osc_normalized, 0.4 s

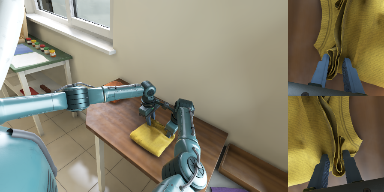R 658 -77 34, 16 15 -98, 99 -3 16, 25. L 662 43 35, 18 -14 -97, -98 4 -19, 24. Base. Camera 97 -248 614, 70 44 -56, 60 -79 12

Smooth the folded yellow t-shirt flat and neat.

[0.061, 0.003, 0.021, 0.000, -0.077, -0.006, 0.53, 0.063, 0.006, 0.019, -0.005, -0.069, -0.001, 0.52, 0.000, 0.000, 0.000]
